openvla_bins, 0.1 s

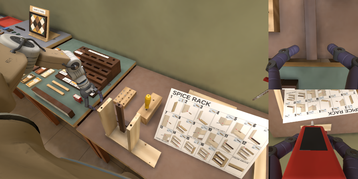R 361 -30 304, 11 49 86, -80 -47 37, 34, tips 0 -27 145, 0 24 146. L -220 88 775, 30 75 59, -48 65 -59, 52, tips 0 34 146, 0 -34 146. Base. Camera 713, 0 -67 -74

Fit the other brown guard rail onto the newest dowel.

128 128 128 128 128 128 39 128 128 128 128 128 128 129 132 136 128 128 128 105 128 128 128 128 128 128 128 128 128
